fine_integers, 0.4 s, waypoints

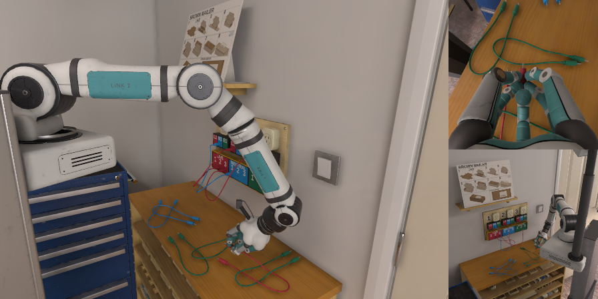R 447 -294 52, 5 68 -73, 54 -64 -55, 16, tips 0 -18 147, 18 -6 147, 5 8 144, 12 -17 93, -9 -2 144. Camera -250 -697 593, 81 53 -26, 55 -84 2
44689,-29391,5224,-23286,-6615,-3265,1635,0,-1801,14671,1788,-616,14686,488,836,14426,1240,-1675,9344,-896,-177,14411

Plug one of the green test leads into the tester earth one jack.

43987,-30718,11694,-23537,-4968,-3962,1252,0,-1802,14674,1761,-601,14672,-152,322,13971,1250,-1682,9342,-192,293,13933
